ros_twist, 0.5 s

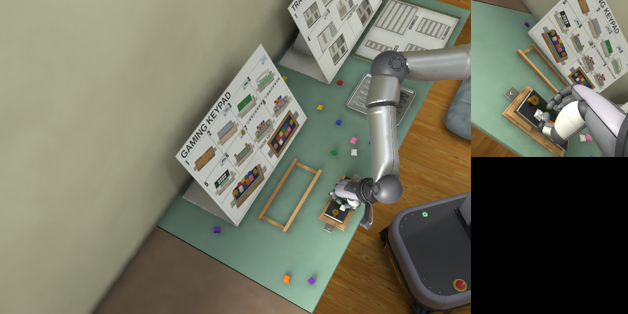R 510 -5 44, 0 0 -100, 62 -78 0, 3, tips 14 28 90, 15 49 91, 5 37 53, -8 36 48. Base. Camera 816 546 1312, -4 -53 -85, -97 24 -10

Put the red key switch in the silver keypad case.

twist: {linear: {x: -0.001, y: -0.001, z: 0.047}, angular: {x: 0.00, y: 0.00, z: 0.00}}
gripper: {position: 0.005}
thumb: {thumb_x: 0.000, thumb_y: 0.000, thumb_z: 0.000}
index: {index_x: 0.000, index_y: 0.003, index_z: 0.002}
middle: {middle_x: 0.000, middle_y: -0.001, middle_z: 0.011}
ring: {ring_x: 0.000, ring_y: -0.003, ring_z: 0.011}
cmd_vel: {linear: {x: 0.000, y: 0.000}, angular: {z: 0.000}}
